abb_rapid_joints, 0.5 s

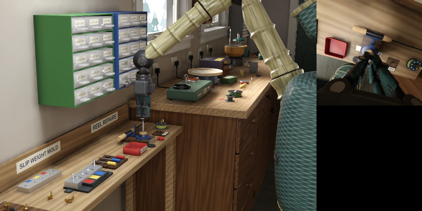R joints 157 16 -6 106 -17 -50 17, 691 -391 130, 1 -1 -100, -31 -95 1, 13. Torso joints 410. Camera 536 1450 606, 5 -97 -23, -100 -5 1
MoveAbsJ [156.8,16.0,-5.9,105.8,-16.8,-49.8,16.9], vmax, fine, tool0;
g_MoveTo 12.7;
Set_torso [410.4];

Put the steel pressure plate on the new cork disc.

MoveAbsJ [155.7,16.2,-5.9,106.3,-17.3,-48.2,17.2], vmax, fine, tool0;
g_MoveTo 1.1;
